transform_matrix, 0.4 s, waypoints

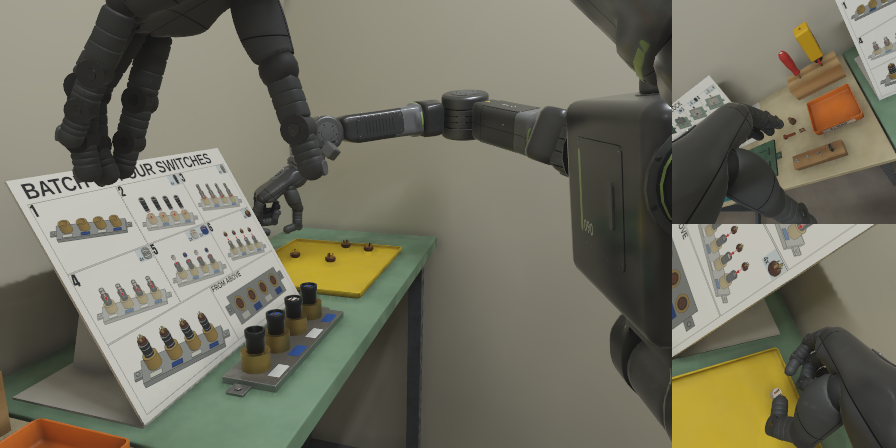R 580 -333 87, 0 0 -100, 89 46 0, 13, tips 17 27 107, 17 67 108, 6 44 74, -10 40 66, -21 39 60. L 439 369 311, 0 0 -100, -100 0 0, 96, tips 15 12 123, 21 -106 124, 4 -106 125, -13 -107 122, -28 -104 102. Base. Camera 325 672 343, 13 -97 -22, -99 -13 -2
right matrix: -0.459 0.888 -0.004 0.580 0.888 0.459 0.003 -0.333 0.005 -0.003 -1.000 0.087; gripper: 0.013; thumb: 0.017 0.027 0.107; index: 0.017 0.067 0.108; middle: 0.006 0.044 0.074; ring: -0.010 0.040 0.066; little: -0.021 0.039 0.060
left matrix: 0.001 -1.000 -0.002 0.439 -1.000 -0.001 -0.001 0.369 0.001 0.002 -1.000 0.311; gripper: 0.096; thumb: 0.015 0.012 0.123; index: 0.021 -0.106 0.124; middle: 0.004 -0.106 0.125; ring: -0.013 -0.107 0.122; little: -0.028 -0.104 0.102
base: 0.000 0.000 0.000

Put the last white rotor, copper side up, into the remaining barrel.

right matrix: -0.601 0.799 0.005 0.616 0.799 0.601 -0.002 -0.355 -0.004 0.003 -1.000 0.032
left matrix: 0.001 -1.000 -0.003 0.440 -1.000 -0.001 -0.001 0.369 0.001 0.003 -1.000 0.311
